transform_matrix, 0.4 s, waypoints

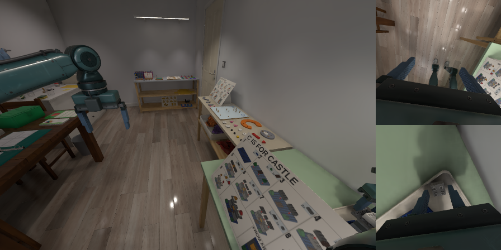R 238 -753 37, 0 -1 -100, -41 -91 1, 46. L 533 183 345, 0 0 -100, 0 -100 0, 110. Base. Camera 118 -17 571, 85 -16 -51, -19 -98 0
right matrix: 0.911 -0.413 0.000 0.238 -0.413 -0.910 -0.014 -0.753 0.006 0.012 -1.000 0.037; gripper: 0.046
left matrix: 1.000 0.000 0.000 0.533 0.000 -1.000 0.000 0.183 0.000 0.000 -1.000 0.345; gripper: 0.110
base: 0.000 0.000 0.000

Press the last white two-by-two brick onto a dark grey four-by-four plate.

right matrix: 0.909 -0.417 -0.004 0.238 -0.417 -0.909 -0.005 -0.753 -0.002 0.006 -1.000 0.031
left matrix: 1.000 0.000 0.000 0.533 0.000 -1.000 0.000 0.184 0.000 0.000 -1.000 0.344
base: -0.001 0.000 0.000
